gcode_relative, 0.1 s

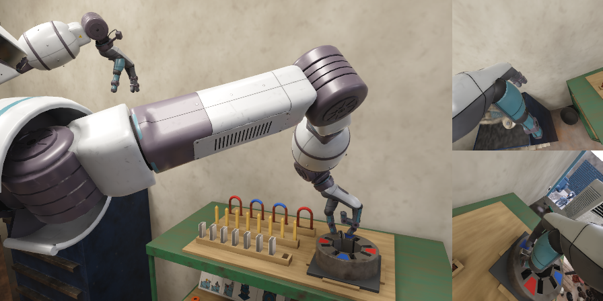R 692 -673 108, -1 3 -100, 9 -100 -3, 18, tips 22 31 153, 23 82 155, 8 55 84. L 772 180 592, 0 0 -100, -100 0 0, 119, tips 21 14 152, 30 -130 154, 6 -130 154. Base. Camera -310 -597 582, 93 30 -20, 30 -95 -3

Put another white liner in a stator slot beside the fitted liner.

T1 G91 G1 X-1.5 Y4.1 Z9.6 A0.0 B0.0 C-0.5 S17.0
T1 M100 (thumb) -0.2 1.3 0.0
T1 M100 (middle) 0.0 1.5 -0.1
